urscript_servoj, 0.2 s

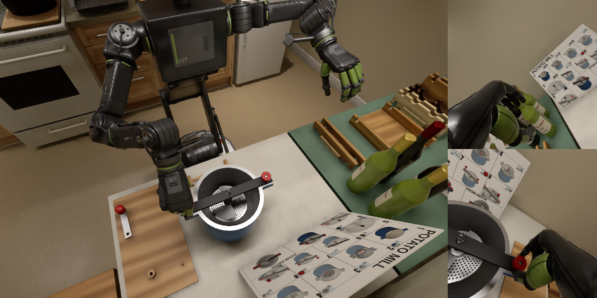R joints 60 29 -39 89 33 -94 40, 611 -213 183, -1 2 -100, 99 -16 -1, 13, tips 15 27 124, 15 65 125, 7 45 63, -10 43 56, -22 41 51. L joints 109 71 -92 123 51 -66 57, 525 296 332, 44 8 -89, -90 4 -44, 50, tips 15 -14 124, 21 -79 126, 4 -79 125, -13 -80 122, -27 -82 110. Torso joints 407. Base. Camera 849 -214 759, -53 24 -81, 41 91 0
servoj([1.0490, 0.5034, -0.6723, 1.5451, 0.5702, -1.6351, 0.6999]) # right
rq_move(221) # right
set_thumb([0.015, 0.027, 0.124]) # right
set_index([0.015, 0.065, 0.125]) # right
set_middle([0.007, 0.045, 0.063]) # right
set_ring([-0.010, 0.043, 0.056]) # right
set_little([-0.022, 0.041, 0.051]) # right
servoj([1.9081, 1.2468, -1.5976, 2.1413, 0.8816, -1.1433, 0.9901]) # left
rq_move(123) # left
set_thumb([0.015, -0.014, 0.124]) # left
set_index([0.021, -0.079, 0.126]) # left
set_middle([0.004, -0.079, 0.125]) # left
set_ring([-0.013, -0.080, 0.122]) # left
set_little([-0.027, -0.082, 0.110]) # left
set_torso([0.407])
set_base([0.000, 0.000, 0.0000])

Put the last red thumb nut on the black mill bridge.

servoj([1.0505, 0.5031, -0.6719, 1.5455, 0.5718, -1.6371, 0.7000]) # right
rq_move(255) # right
set_thumb([0.016, 0.040, 0.121]) # right
set_index([0.016, 0.053, 0.122]) # right
set_ring([-0.010, 0.044, 0.056]) # right
set_little([-0.021, 0.041, 0.051]) # right
servoj([1.8822, 1.1114, -1.6534, 2.0262, 0.7950, -1.0543, 1.0694]) # left
rq_move(124) # left
set_index([0.021, -0.079, 0.125]) # left
set_middle([0.004, -0.078, 0.125]) # left
set_little([-0.027, -0.082, 0.109]) # left
set_base([0.000, 0.000, -0.0001])
